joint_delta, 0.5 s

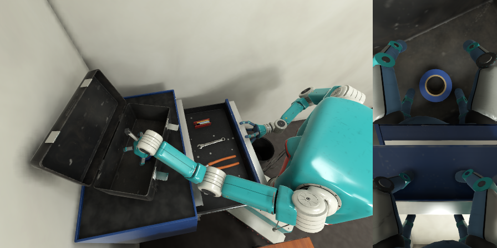R joints 19 45 -70 125 -61 -33 47, 356 -48 63, 71 71 -5, -48 52 71, 98, tips 0 -50 122, 49 0 122, 0 61 123, -61 0 123. L joints 68 22 22 63 6 -101 125, 682 396 250, 51 -1 -86, 61 -70 37, 113, tips 0 63 123, 63 0 123, 0 -63 123, -63 0 123. Torso joints 384. Camera 285 553 997, 34 -43 -84, -82 -58 -4

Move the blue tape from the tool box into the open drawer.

R501500500499501500500492t500499501i502500500m500491500r509500500 L491496501497499513499501i500500500m500499500r499500500
